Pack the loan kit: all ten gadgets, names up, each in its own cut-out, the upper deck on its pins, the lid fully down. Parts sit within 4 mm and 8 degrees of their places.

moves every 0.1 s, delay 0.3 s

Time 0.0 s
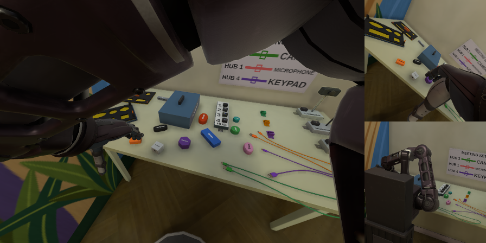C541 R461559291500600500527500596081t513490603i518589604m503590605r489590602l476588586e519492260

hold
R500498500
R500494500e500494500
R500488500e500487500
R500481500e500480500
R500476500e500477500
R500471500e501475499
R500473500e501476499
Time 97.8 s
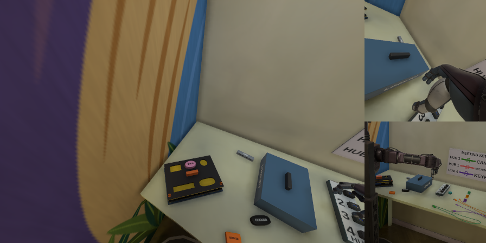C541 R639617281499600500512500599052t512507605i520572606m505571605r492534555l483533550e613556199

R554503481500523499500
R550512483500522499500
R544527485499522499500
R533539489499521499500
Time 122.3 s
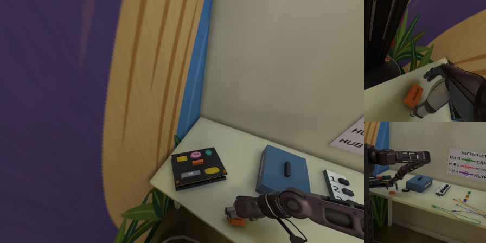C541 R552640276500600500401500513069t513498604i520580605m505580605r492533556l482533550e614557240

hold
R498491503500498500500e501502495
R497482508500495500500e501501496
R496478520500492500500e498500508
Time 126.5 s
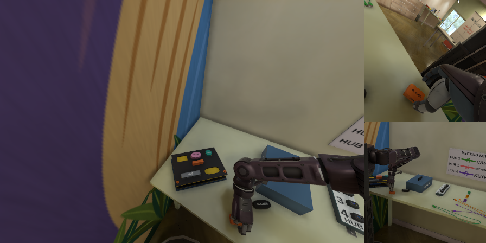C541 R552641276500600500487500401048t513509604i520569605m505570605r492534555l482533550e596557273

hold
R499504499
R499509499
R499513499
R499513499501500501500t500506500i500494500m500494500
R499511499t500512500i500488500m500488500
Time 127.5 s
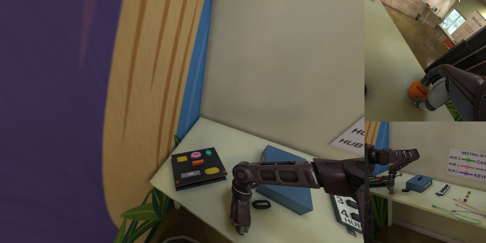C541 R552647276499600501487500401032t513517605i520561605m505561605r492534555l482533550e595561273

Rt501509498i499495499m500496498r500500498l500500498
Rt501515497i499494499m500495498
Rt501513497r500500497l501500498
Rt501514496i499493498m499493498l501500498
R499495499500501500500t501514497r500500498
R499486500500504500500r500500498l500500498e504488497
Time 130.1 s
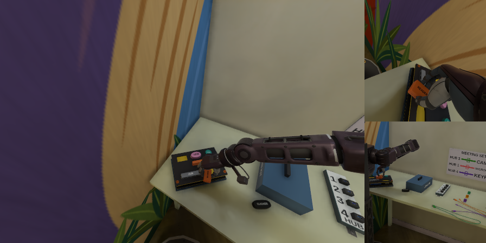C541 R523622309501600500404501528025t513519605i519557605m505557605r491536547l482535543e593542274

R480500523501527500500
R477499528501531500500
R474499529501533500500
R473501529501533500500
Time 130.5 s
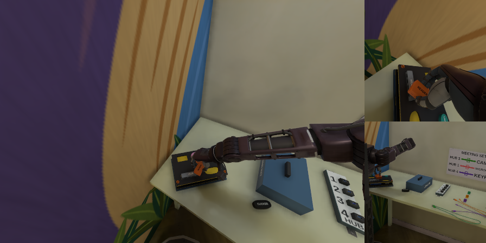C541 R516622317501600499417501556025t513519605i519557605m505557605r491536547l482535543e586541280

R474503528501533500500
R476508526501530500500e462519520
R478514523500525500500e463518517
R482518517500518500500e469519512
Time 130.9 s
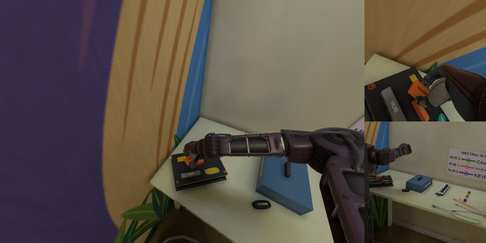C541 R506622328500600500449500586025t513519605i519557605m505557605r491536547l482535543e580553286

R489517509500510500500e482514506
R496513503
R499509500t500514496m500494498
R500505499
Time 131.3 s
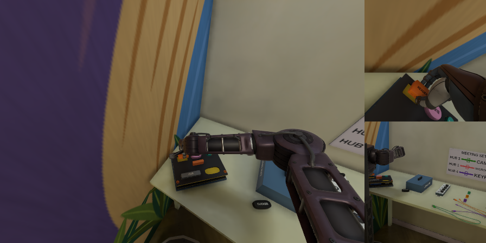C541 R499628336500600499478501597025t513519605i519557605m505557605r491536547l482535543e567561292

hold
hold
hold
hold
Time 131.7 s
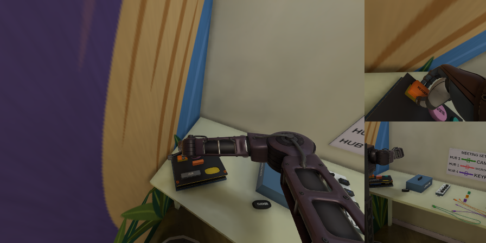C541 R498631337500600500479500598025t512519604i519557605m505557605r491536547l482535543e564564293

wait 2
R499502499501501499500
R498504499
R498505499
R499505500
R499505499
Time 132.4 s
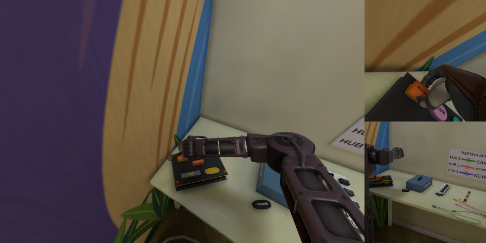C541 R498631337500600500480500598025t512519604i519557605m505558605r491536547l482535543e564564293

R499505499
R499505499
R499504500
hold
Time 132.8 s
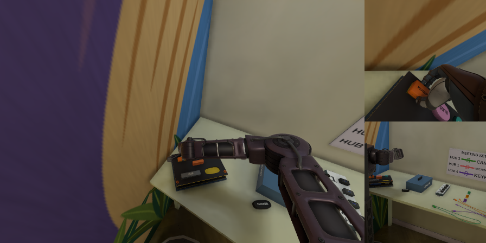C541 R498634337500600500480500598025t512519604i519557605m505558605r491536547l482535543e563566293

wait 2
Rt501509498i500496499m500496499
Rt500501500i500499500m500499500
Rt500498500i500502500m500502500
Rt500497500i500504500m500504500
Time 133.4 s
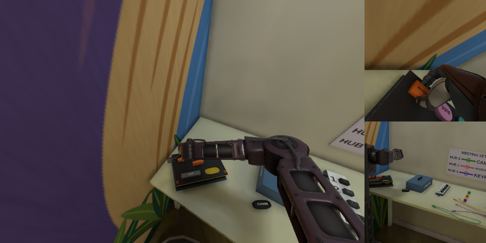C541 R498635337500600500480500598025t512519604i519557605m505558605r491536547l482535543e563567293

Rt500496500i500505500m500505500
Rt500497500m500504500r500500501l500500501
Rr500500503
Rt501500500i500501500r500499503l501498504
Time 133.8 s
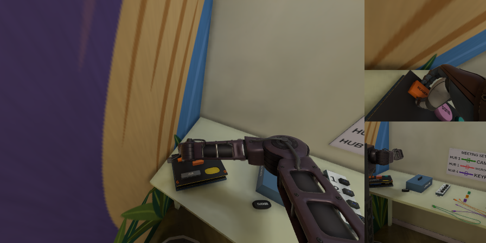C541 R498635337500600500480500598030t512517604i520559605m505560605r491536547l482535543e563567293

R500496499i500501500r500498505l500499503
R502487497r500500503l501498503
R509479493t500491500i500510500m500509500r500500503l501499502
R523478484500501500500t500480500i500521500m500521500l501499502
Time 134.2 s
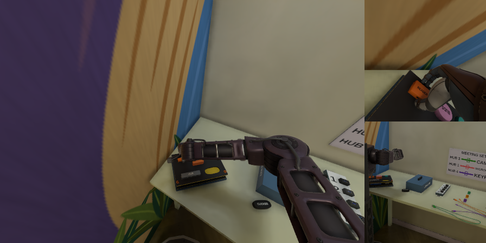C541 R498635337500600500480500598037t512514604i520563605m506564605r491535549l482534545e563567293

R537483475500502500500t500480500i500517501m500520500r500500502e539484484
R545488469500503500500i500510499l500500501e544488478
R549493467499503500500i500503499r500500501e547490472
R549497467499503500500l500501501e547495467
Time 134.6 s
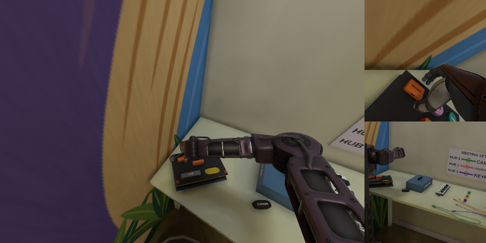C541 R503629334501600501480500598056t512506605i520574606m506573606r491534553l482532548e569563291

R549499467500503500500r500499501e545495463
R549500466500503500500
R549499467499502500500
R549500467499502499500
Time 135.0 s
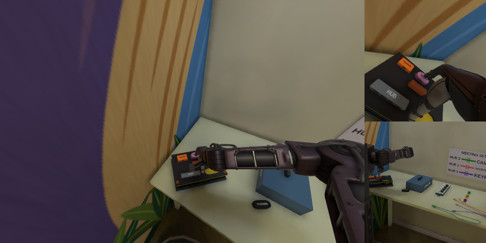C541 R521625323500600501484499599078t512493604i520582607m506586606r491534555l482532549e587559281

R548500467499503499500e534496445
R548500467499503500500e530493440
R549500467500503500500
R548501468500503500500
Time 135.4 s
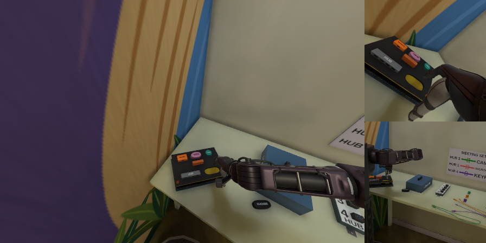C541 R541625310500600501487499599078t512493604i520582607m506586605r491534556l482533550e604558263

R548505468500503500500
R548510469499503500500
R543517471
R536526476500502499500e497509457
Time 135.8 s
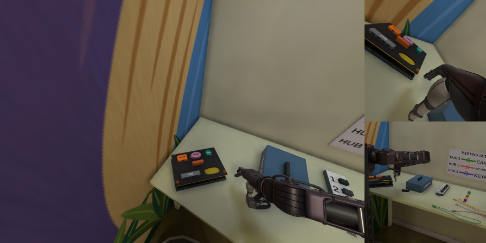C541 R561626297500600501491499600078t512493604i520582607m506586605r491534556l482533550e615557237

R525530483500502499500e497509476
R514527491
R505518497
R500511500
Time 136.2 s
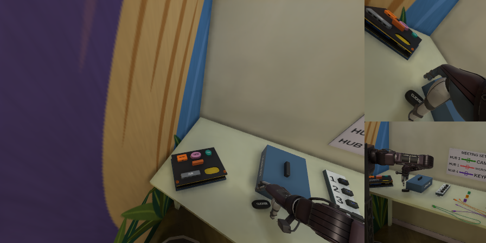C540 R578632286500600500494500600078t512493604i520582606m506586605r491534556l482533550e616559214

R499505501
R499502500
hold
R499500500
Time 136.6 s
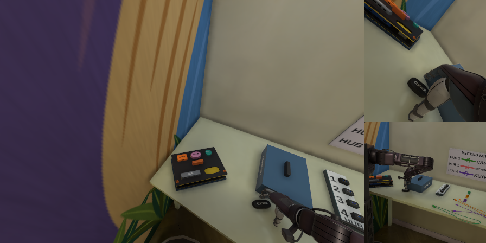C541 R582640283500600500495500600079t512493604i520582606m506586605r491534556l482533550e616561213

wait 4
R499500501
hold
hold
hold
R500504502
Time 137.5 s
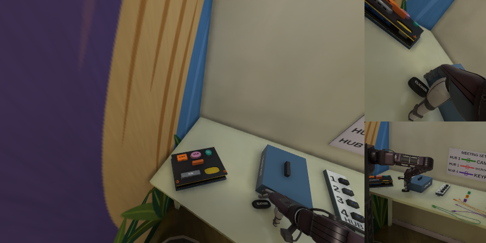C541 R582641284500600500495500600079t512493604i520582606m506586605r491534556l482533550e616561214

R501509503500501500500
R501512503
R500513502500501500500
R499511501
R499508501
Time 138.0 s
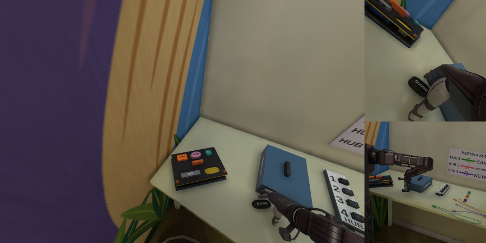C541 R583643284500600500496500600079t512493604i520582606m506586605r491534556l482533550e616561215

R499504500
hold
hold
Rt500506500i500500499m500495500
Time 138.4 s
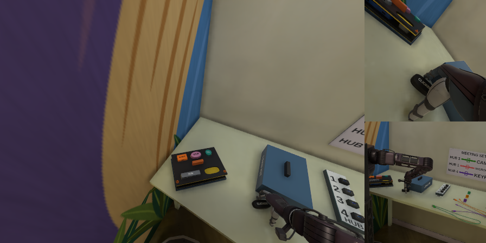C541 R583647285500600500497500600079t512493604i520582606m506586605r491534556l482533550e616563218

Rt500513500i500494499m500489500
Rt500512500m500489500
Rt500511500i500496498m500488500
Rt500512500i500493499m500488500
Rt500512500i500489500m500488500
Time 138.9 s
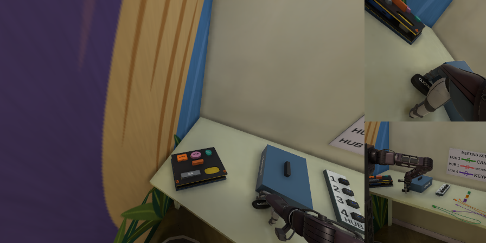C541 R583647285500600500497500600068t513499605i520579607m506580606r491534556l482533550e616563218

Rt500510500i500488500m500488500
Rt500510500i500488500m500489500
Rt500505500i500488500m500494500
Rt500498500i500494500m500499500
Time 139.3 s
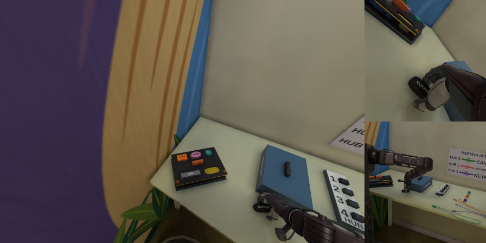C541 R583647285500600500497500600041t513514605i520569605m506565606r491534556l482533550e616563218

Rt500505498i500499499m500497498
Rt501512497i500499499m500495498r500500498l500500499
Rt502517496i499497499m499493498l501500498
Ri499494499m499492498r500500497
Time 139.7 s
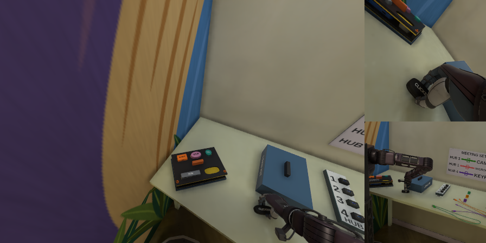C541 R583647285500600500497500600028t512517605i520558606m506557606r491534556l482533550e616563218

Rm499492497l501500498
Rm500491497r500500498l500500498
Rt501514497r500500498l500500498
hold
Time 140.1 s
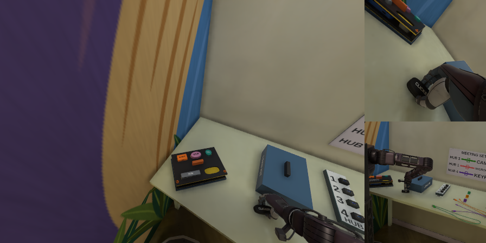C541 R583647285500600500497500600026t513520604i520560606m505557606r491533553l482533548e616563218

Rm500492497r500500498l500501498
hold
R499494501r500501498l500501498
R499484501
R495472504500499500500
